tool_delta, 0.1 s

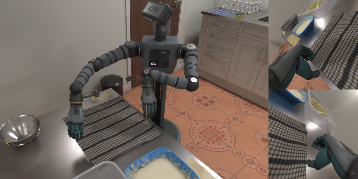R -277 763 778, -9 99 -11, 21 -9 -97, 50, tips 14 15 124, 21 79 125, 4 79 125, -13 80 122, -27 81 110. L 54 763 934, -4 100 -3, -13 3 99, 50, tips 15 -14 124, 21 -79 126, 4 -79 126, -12 -79 122, -27 -82 109. Camera 832, 0 55 84, 100 1 0

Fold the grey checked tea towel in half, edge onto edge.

R499495501501500486499t500500500i500500500m500499500l500500500 L512516502501500482501t500500500i500500500m500500500r500501500l500500501
